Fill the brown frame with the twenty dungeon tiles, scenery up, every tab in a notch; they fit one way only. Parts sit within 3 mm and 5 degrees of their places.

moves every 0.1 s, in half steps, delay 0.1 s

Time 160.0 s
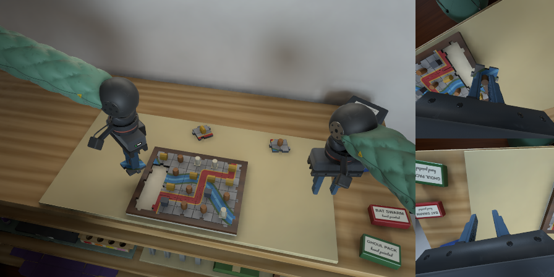C545 R575662370500600500400500501033e617607250 L456664393500600500443500582016e335570407

L554500514500594498500
L547506511500582498500
L537516508500566500500
L523526507502542500500
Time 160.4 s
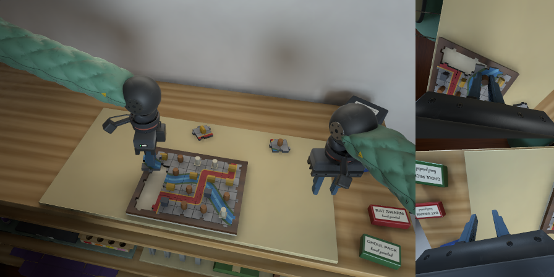C545 R575662370500600500400500501033e617607250 L468665395500600500506500600016e346577412

L510532502502522498500e526524512
L502528498500508498500
L498522498
L496512499
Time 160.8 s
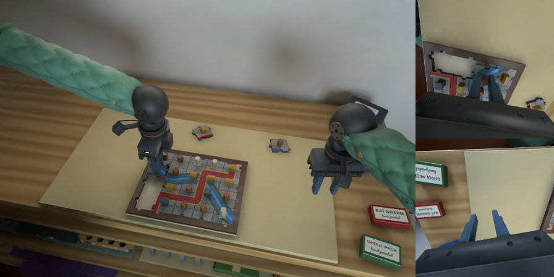C545 R575662369500600500400500501033e617607250 L471672396500600500521500598016e350581415

L498504500
hold
hold
hold
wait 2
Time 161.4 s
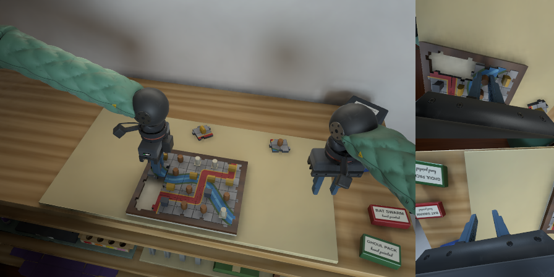C545 R575662369500600500400500501033e617607250 L470673396500600500521500598016e350583415

L496496499
hold
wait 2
L498500498
L498502498
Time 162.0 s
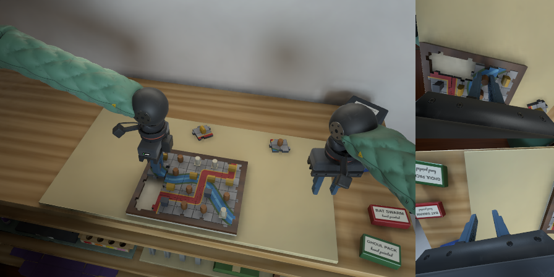C545 R575662369500600500400500501033e617607250 L470673396500600500521500598016e350583415

L497502497
L496502499
L497500497
L498500498500504500500
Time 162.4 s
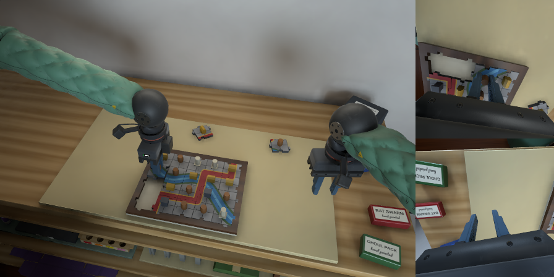C545 R575662369500600500400500501033e617607250 L470674396500600500521500598016e350583415

L500500498500502500500
L500500498500496500500
L498500500500498500500
L498502502500504500500
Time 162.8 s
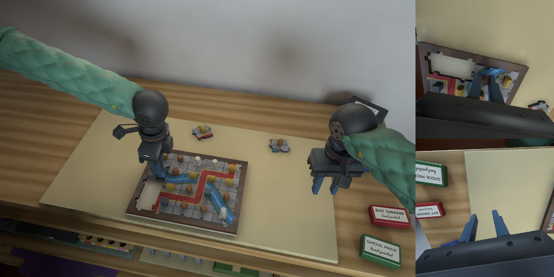C545 R575662369500600500400500501033e617607250 L470674396500600500521500598016e350583415

L498504500500502500500
L497508497
L497512497
L497514497
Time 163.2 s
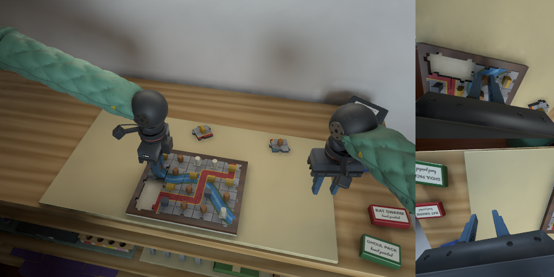C545 R575662369500600500400500501033e617607250 L470674396501600501522499598016e350583415

hold
hold
L497500497
L497490497
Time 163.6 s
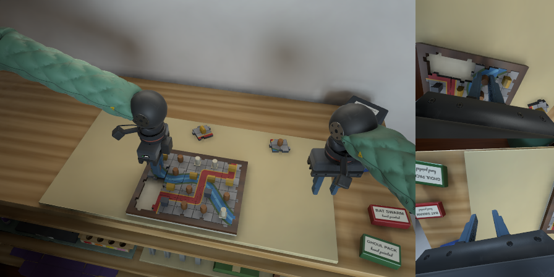C545 R575662369500600500400500501033e617607251 L470674396501600501522498598016e350584415

L498486498
L498486498
hold
hold
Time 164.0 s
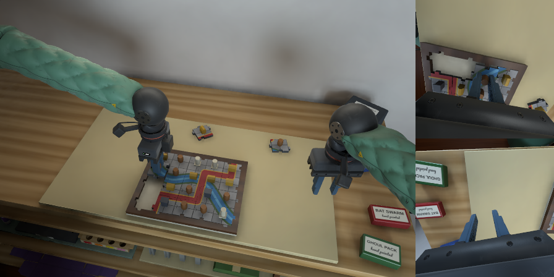C545 R575662369500600500400500501033e617607250 L470673396500600500522500598016e350583415

hold
hold
L498500500500498500500
L498502502e512500501
L498504502e512500501
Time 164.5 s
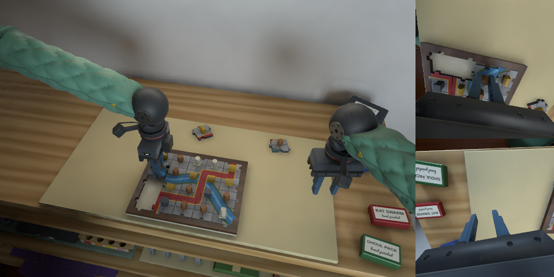C545 R575662370500600500400500501033e617607250 L470673396500600500521500598016e350583415

L498502500e514510503
L497502497500498500500
hold
L498500498500502500500
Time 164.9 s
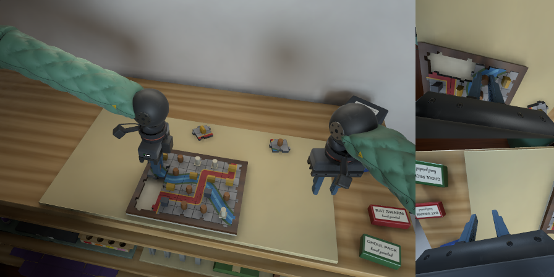C545 R575662369500600500400500501033e617607250 L470674396500600500520500598016e350582415

L501500496500504500500
L500500498500500500500
L500498502500496500500
L497498503500500500500
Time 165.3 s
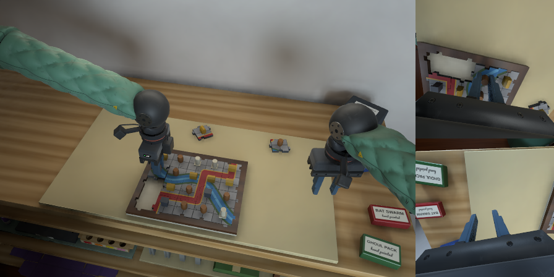C545 R575662369500600500400500501033e617607250 L470675396499600500521500598016e351583415

L495498503500504498500
L496502501502502498500
L498504500
L498506500
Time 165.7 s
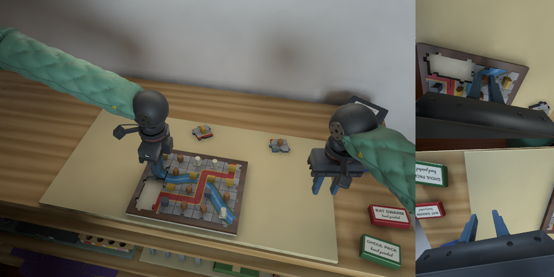C545 R575662369500600500400500501033e617607250 L470675396500600500521500598016e350583415

L498506500500498500500
hold
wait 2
L498500500500500500510
L498500500500500500509
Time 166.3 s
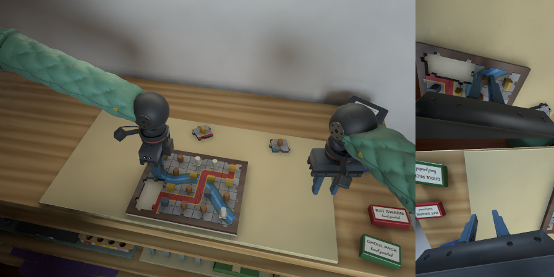C545 R575662369500600500400500501033e617607250 L470676396500600500521500598016e351584416

hold
hold
R497496503500504500500 L497488497500500500509
R493498511500512500500 L497470497
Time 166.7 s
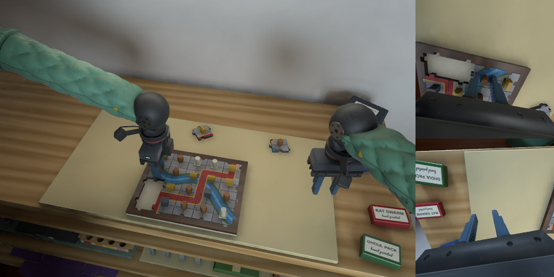C545 R575662370500600500400500501033e617607250 L470676397499600500521500598025e351584416

R486498536500530500500 L498450500
R479500567500556500500e492458582 L496432499
R470502596500578500500e483440611 L483438511
R465504611500592498500e475442628 L466464531
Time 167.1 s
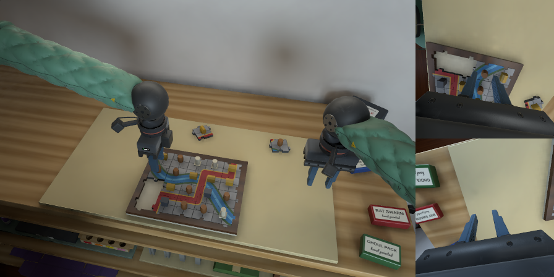C545 R573663378500600500403500525033e616602260 L470667396499600500521500598034e349580414

R463504617500596498500e468452632 L441486554e442508493
R463504617502596500500e463460629 L420494574e422518491
R464504615502596498500e457466628 L407494586e407524487
R466506607502592498500e454474623 L400498590e409530484
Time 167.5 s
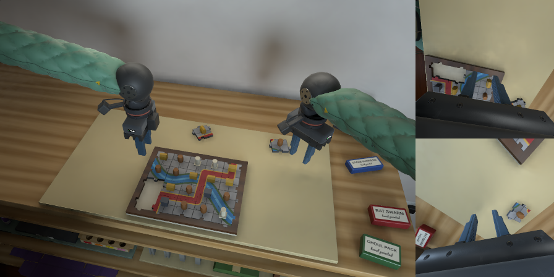C545 R566664403500600499442500582033e610590286 L459662408500600500521500598034e335579411

R474510588502576500500e459484601 L404498589e418528481
R482514563502554500500 L409496584e428528482
R490514537502532500500 L425496569e446524486
R493506511502514500500 L449498546e467518492
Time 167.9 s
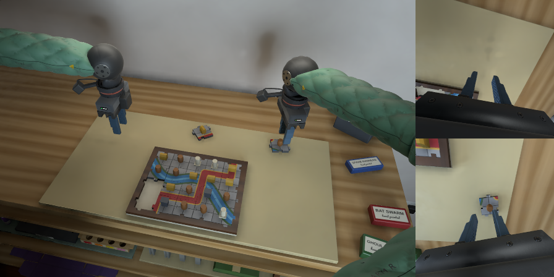C545 R561667423500600500495500600033e602586305 L438662428500600500521500598034e315584406

R498500500 L469498528e484514498
R500498498 L485498511e498508502
hold
hold
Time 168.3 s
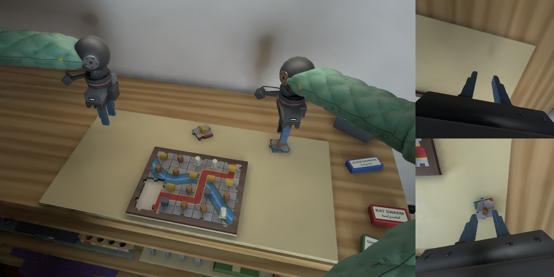C545 R560669425500600500501500600033e601586307 L430662435500600500521500598034e309586404

L500496500500500498500
hold
hold
hold
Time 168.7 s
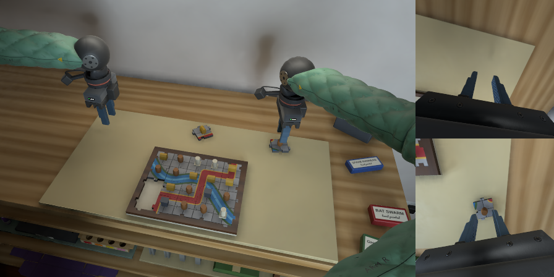C545 R560669425500600500501500600033e601586307 L430662435500600500521500598034e309586404

hold
L498498498
hold
L498498498
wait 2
R496508499
R496520499
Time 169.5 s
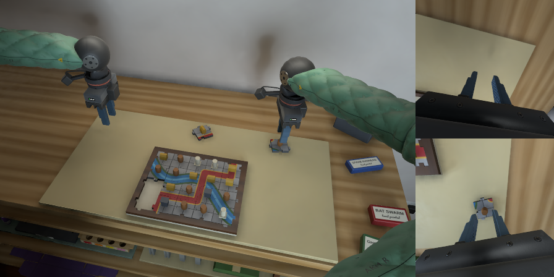C545 R560669425500600500501500600033e601586307 L431662435500600500521500598034e309586404

R497530497
R498532498
R498524498
R498512500
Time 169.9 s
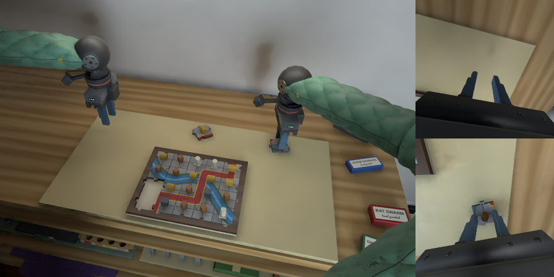C545 R560676425500600500501500600033e602589308 L431662435500600500521500598034e309586404

hold
R498498498
R498496498500500498466
hold
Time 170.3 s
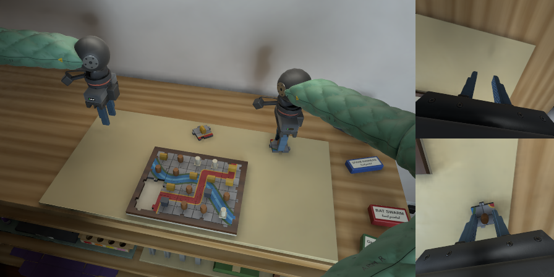C545 R560678425500600500501500600033e602589308 L431662435500600500521500598034e309586404

hold
hold
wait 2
R498480498
R497458497500498500500
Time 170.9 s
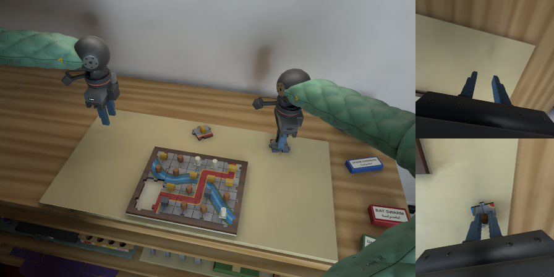C545 R560677425500600500501500600015e602589309 L431662435500600500521500598034e309586404

R489438495500492500500
R476432488498482500500e490478508
R450450476498456500500e490482510
R422474466500430500500e493496513
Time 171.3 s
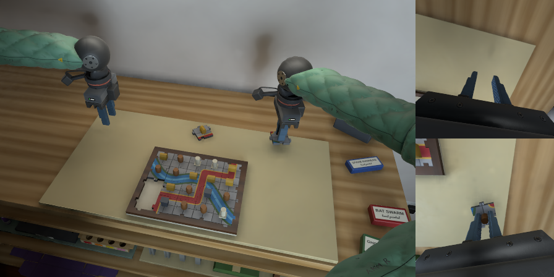C545 R558667424500600500494500600015e601585307 L431662435500600500521500598034e309586404

R401494457500412500500e494506517
R392496453500402500500e491502523
R392498451500402500500e488502528
R390496451498402502500e486504534
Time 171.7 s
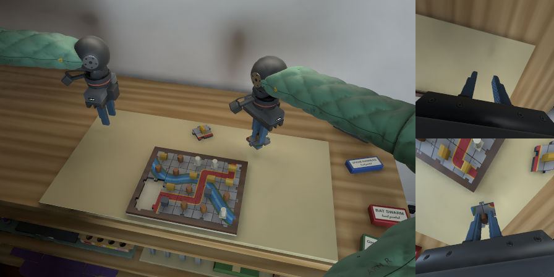C545 R538664415501600500436500577015e601584307 L431662435500600500521500598034e309586404

R388498450498402502500e483504539
R388498450500400502500e480504543
R390498451500400500500e477504546
R390496451500400500500e472502551
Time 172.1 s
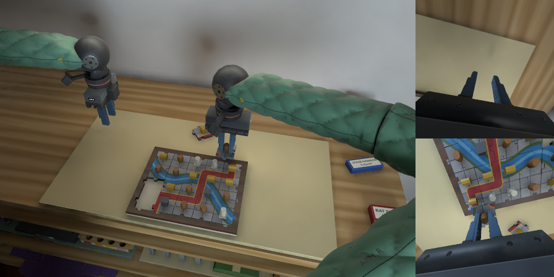C545 R514664405500600500401500513015e598583313 L431662435500600500521500598034e309586404

R392498451500402502500e469504555
R392498451498402502500e464504561
R390496451500400500500e458504566
R394498451500404500500e456506566
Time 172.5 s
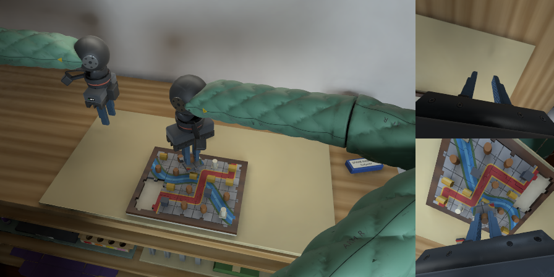C545 R490664394500600500419500441015e591582323 L431662435500600500521500598034e309586404

R409506457500418502500e460508559
R428516465498434502500
R456524478500458502500
R478532487500478500500
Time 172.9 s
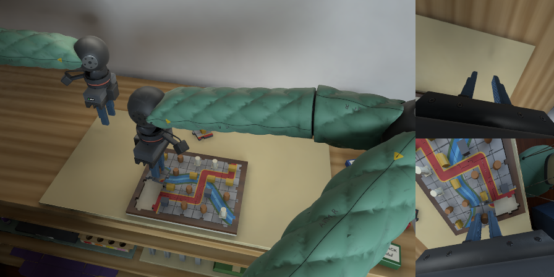C545 R470665385501600500469500405015e582582336 L430662435500600500521500598034e309586404

R493528494500492500500
R498522498
R500512498
R502504498
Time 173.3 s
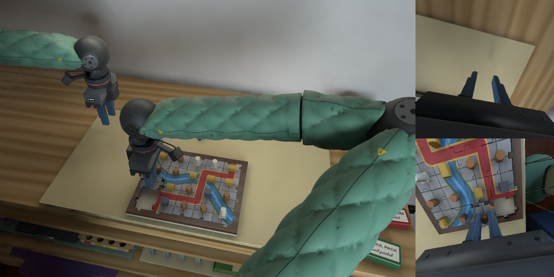C545 R467672384500600500479500402015e581586340 L430662435500600500521500598034e309586404

hold
hold
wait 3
R503498497
hold
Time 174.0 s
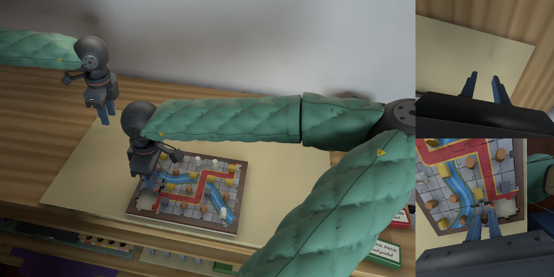C545 R468673384500600500479500402015e581587340 L430662435500600500521500598034e309586404

R502498498
hold
hold
hold
R499500496500500502500
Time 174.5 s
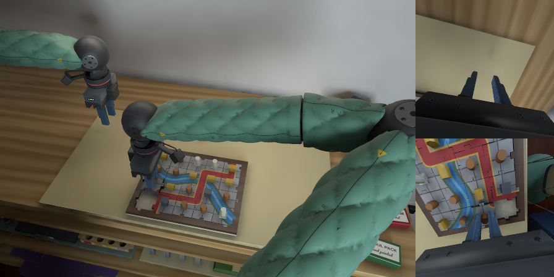C545 R468673384500600500479500402015e581587339 L430662435500600500521500598034e309586404

R499502496
R498502498
hold
R501498496500504500500
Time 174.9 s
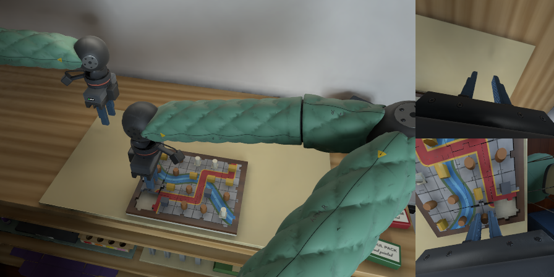C545 R468674384500600500479499402015e581588340 L430662435500600500521500598034e309586404

R503498497500502500500
R505500497500496500500
R502500498500498500500
R500500500500504500500
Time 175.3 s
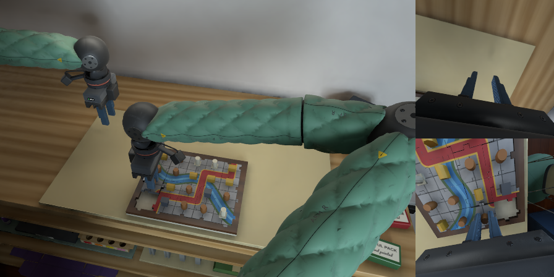C545 R468674384500600499479499402015e582588339 L430662435500600500521500598034e309586404

R498502500
R498504498502498500500
R500506498
R501506496e497506505
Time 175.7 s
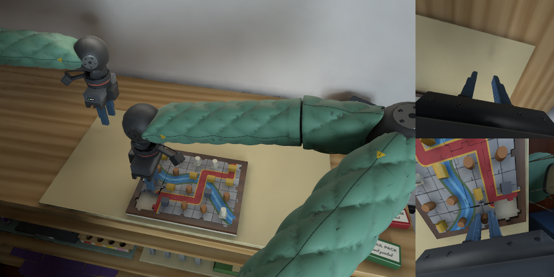C545 R468675384500600500479500402015e581588340 L430662435500600500521500598034e309586404

hold
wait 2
R500498498500500500510
R500498498500500500509
hold
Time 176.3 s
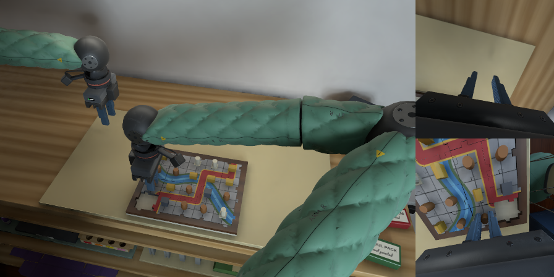C545 R468676384500600500479500402015e581588340 L430662435500600500521500598034e309586404

hold
R500490498500500500509
R500478498
R500462498
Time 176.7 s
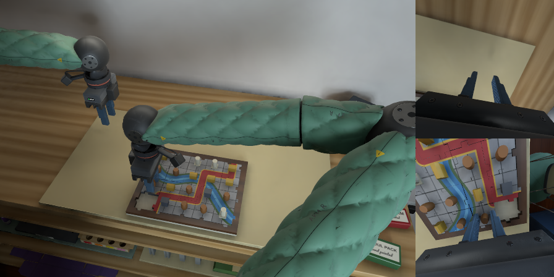C545 R468676384500600500479500402024e581588340 L430662435500600500521500598034e309586404

R502450498
R509454512500496500500
R519472533500488500500e505500495
R536490557500480500500e507514497
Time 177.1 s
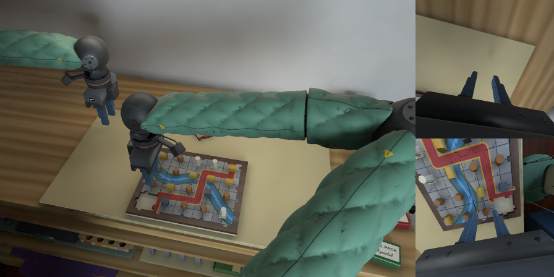C545 R469667385500600500480500402034e582584337 L430662435500600500521500598034e309586404

R551496581500472500500e510526500
R562498598500466500500e509532504
R565498603500464500500e504530509
R563498600500464500500e499530514
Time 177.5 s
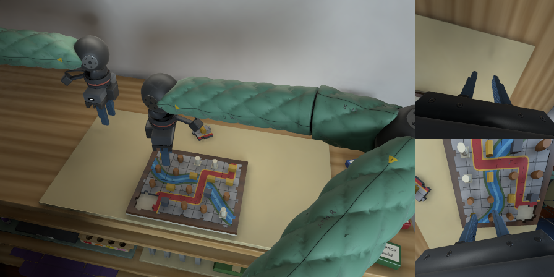C545 R479666402500600500500500400034e584588336 L430662435500600500521500598034e309586404

R563498602502462498500e494528519
R561498602502464498500e488526524
R558500595502466498500e486526527
R548506577502472500500e486526526
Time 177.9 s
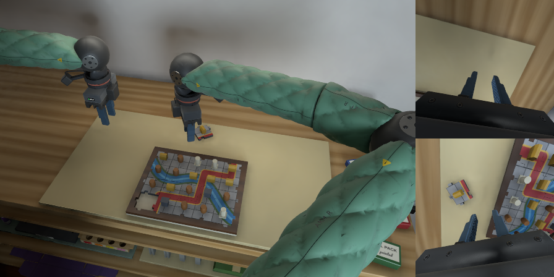C545 R493666425500600499527499404034e584592339 L430662435500600500521500598034e309586404

R535512555502480500500
R520512531502488498500
R508506512
hold
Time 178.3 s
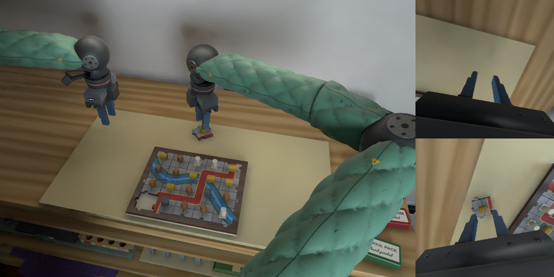C545 R501669438500600499542500409034e582596342 L430662435500600500521500598034e309586404

R498498500
hold
hold
hold
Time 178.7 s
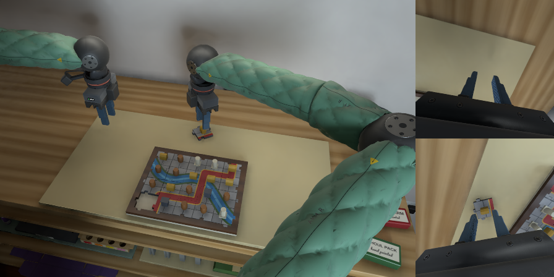C545 R501669438500600500542500409034e582596342 L430662435500600500521500598034e309586404

R501508496
R501520496
R500530498
R500532498
